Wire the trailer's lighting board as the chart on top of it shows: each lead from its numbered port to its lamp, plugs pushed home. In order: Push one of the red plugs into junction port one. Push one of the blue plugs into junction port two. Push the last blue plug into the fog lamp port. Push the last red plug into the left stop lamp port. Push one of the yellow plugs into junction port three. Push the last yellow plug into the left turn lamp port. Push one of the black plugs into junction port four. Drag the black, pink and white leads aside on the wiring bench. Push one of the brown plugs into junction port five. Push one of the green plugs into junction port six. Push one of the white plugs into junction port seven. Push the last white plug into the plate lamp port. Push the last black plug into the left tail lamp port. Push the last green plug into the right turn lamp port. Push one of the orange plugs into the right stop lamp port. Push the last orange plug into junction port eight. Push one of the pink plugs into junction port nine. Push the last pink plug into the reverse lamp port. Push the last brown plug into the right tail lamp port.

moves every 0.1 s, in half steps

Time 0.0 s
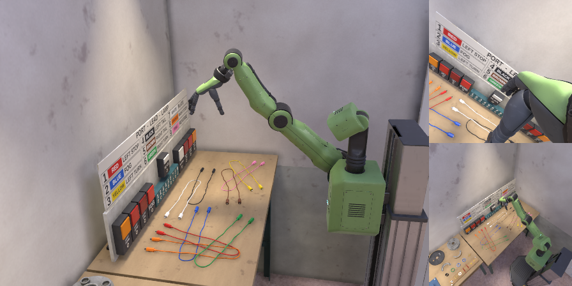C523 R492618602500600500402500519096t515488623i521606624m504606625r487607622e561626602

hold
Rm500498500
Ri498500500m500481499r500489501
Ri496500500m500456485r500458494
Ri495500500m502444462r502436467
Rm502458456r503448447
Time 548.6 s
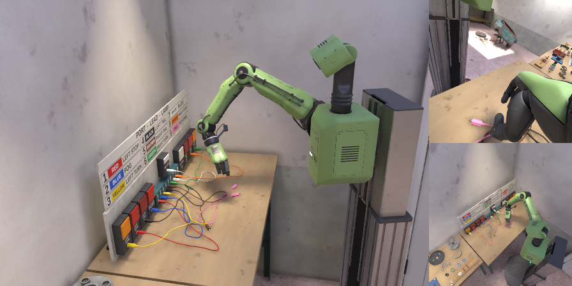C523 R508696621523597504521500402012t517527606i517567608m507543574r490540566e533593642

R498544499e500542500
R498546499e500544500
R498544499e500544500
R499544497e500544500
R498544499e500544500
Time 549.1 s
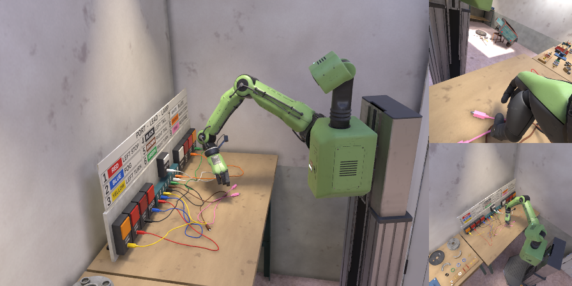C523 R508708621523597505521500402012t517527606i517567608m507543574r490540566e533605641

R498540499e502542501
R500534500e503540502
R500526500e503530502
R500516500e502518501
Re500508500
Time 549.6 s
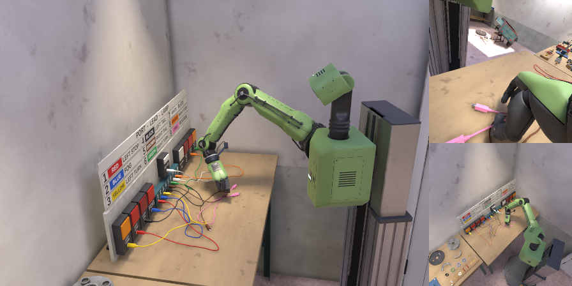C523 R508715621524597504520499402012t517527606i517567608m507543574r490540566e533614642

hold
hold
hold
R510504499500502493500
R519506500499502487500
R522508502501504484500
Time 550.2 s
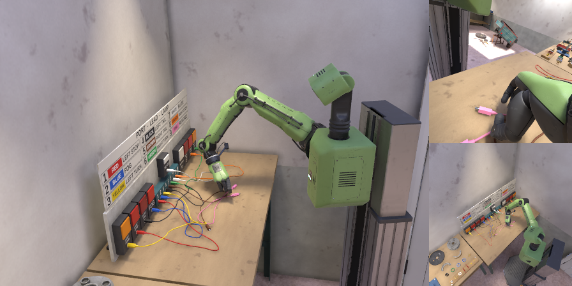C523 R511716621530595503519497402012t517527606i517567608m507543574r490540566e533616642

R524510503501504484500
R524512503501504484500
R522514502500502486500
R518518502
R511522502499498502500
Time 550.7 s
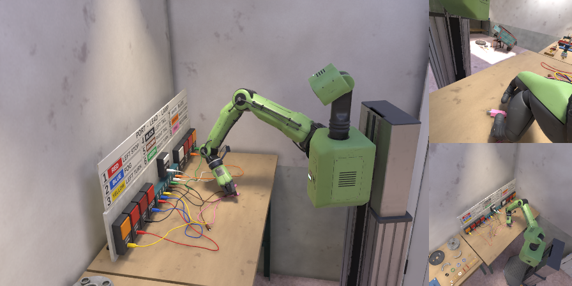C523 R517720622540592502517495402012t517527606i517567608m507543574r490540566e531620642

R504524500500496507500
R501520498499496509500
R498516499499496509500
R498512499500498507500
R500508500
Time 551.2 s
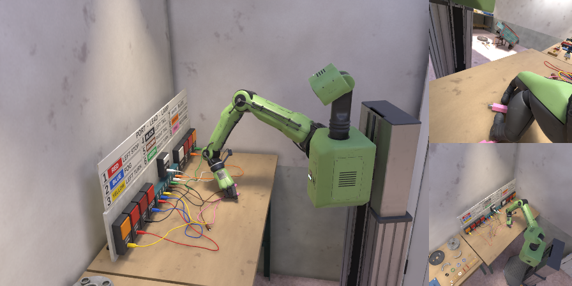C523 R516724622533594503520497402012t518527606i517567608m507543574r490540566e531621642

hold
hold
hold
R503506499499498502500t499504501i501495500
R503508499
Ri501495500
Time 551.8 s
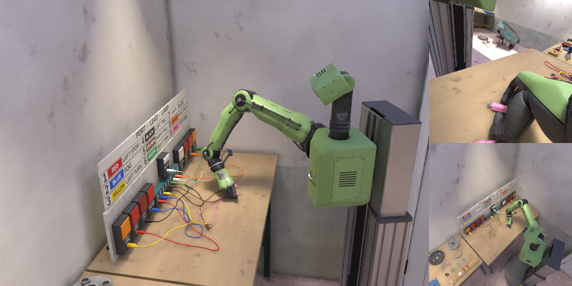C523 R516724622532595504521497402009t519529605i518563608m507543574r490540566e531621642

Rt498503501i500495500
Rt498503501i500495500
R504506500i500495500
Rt498503501i500495500
Rt498500500i500499499
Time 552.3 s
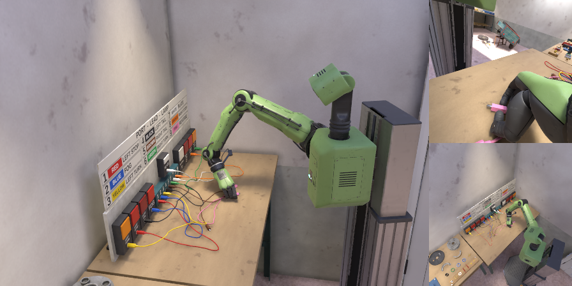C523 R516724622532595504521497402004t519531606i518558608m507543574r490540566e531621642

R503500502499502497500t499503499i501497498m500500498r500501498
R503494502500504493500t499506498i501494496m500500497r500500497
R502482501500504488500t500506498m500500497
R500472500500504488500i501495498m500500497r500500497
R498468499501506487500t500502499i500497500m500500497r500500497
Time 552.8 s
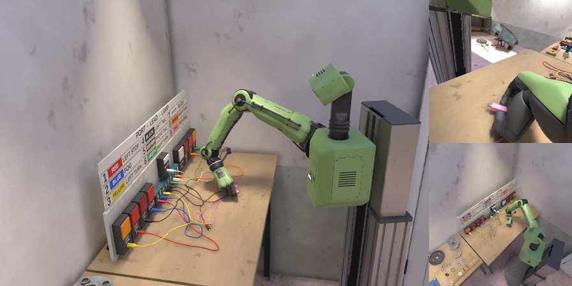C523 R516721622538592503518496402002t518533606i519557607m507543571r490540563e531620642

R500466500500506486500m500500497
R500470500501504487500m500500497r500500497
R500478500502502489500m500500497r500501498
R500488500
hold
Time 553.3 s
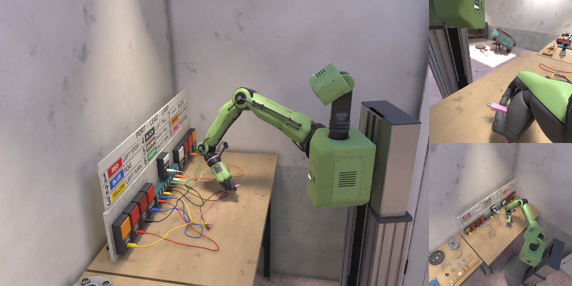C523 R517714622547588502514495401002t518533606i518557608m507543566r490541559e531619641

hold
hold
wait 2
R503500499500502500500
hold
R500500500500500500500
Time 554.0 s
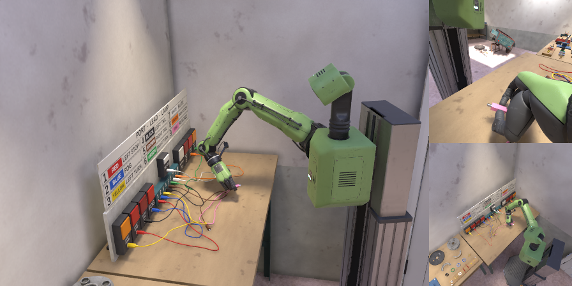C523 R517714622548588502513495401002t518533606i518557608m507543566r490541559e531619642

hold
hold
R501498498
R501492498e500492500
R500480500e500480500
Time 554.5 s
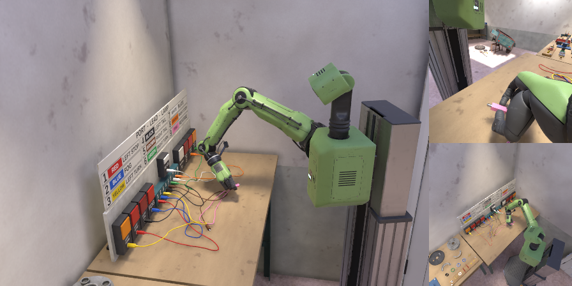C523 R517713622548588502513495401002t518533606i518557608m507543566r490541559e531618641

R500464500e500466500
R500452500e502456501
R503444499e503452502
R502448501e503454502
R502452501e500456500
